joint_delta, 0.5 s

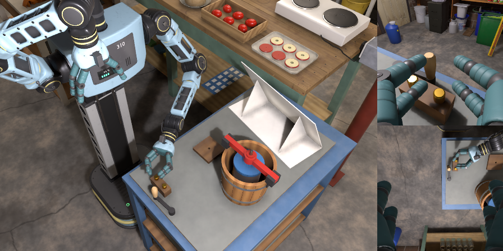R joints -23 147 65 83 -38 113 138, 372 -176 592, 0 0 -100, 0 100 0, 112, tips 19 -66 131, 19 66 131, -19 66 131, -19 -66 131. L joints 18 32 -64 103 -154 7 -86, 423 -77 100, 48 -84 -26, -87 -50 0, 31, tips 18 24 131, 19 -24 131, -19 -24 131, -19 24 131. Torso joints 767. Base. Camera 1019 -422 1199, -48 42 -77, 66 75 0

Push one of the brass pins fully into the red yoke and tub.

L518490469449509457496496t500498500i500502500m500502500r500498500 B500500500
